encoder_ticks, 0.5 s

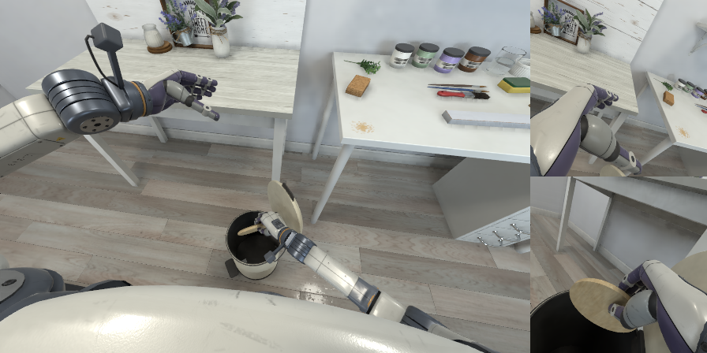R joints 10 18 -59 84 -1 -11 40, 422 80 455, 15 48 -87, 76 50 41, 5, tips 16 36 124, 20 58 126, 3 56 125, -13 54 122, -27 52 109. L joints 47 78 -38 135 -123 42 -74, 504 185 950, 30 -82 -49, -94 -33 -3, 96, tips 15 12 123, 21 -106 124, 4 -106 125, -13 -107 122, -28 -104 102. Torso joints 503. Base. Camera 123 11 1205, 58 9 -81, 15 -99 0
2164,2257,1375,3004,2034,1918,2509,5,16,36,124,20,58,126,3,56,125,-13,54,122,-27,52,109,2583,2934,1619,3583,648,2527,1208,96,15,12,123,21,-106,124,4,-106,125,-13,-107,122,-28,-104,102,503,0,0,2048

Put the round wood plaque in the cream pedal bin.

2158,2224,1385,2910,2020,1987,2498,13,16,32,124,20,62,127,3,60,125,-13,59,122,-27,57,108,2583,2934,1620,3584,648,2527,1208,96,15,12,123,21,-106,124,4,-106,125,-13,-107,122,-28,-104,102,503,0,0,2048
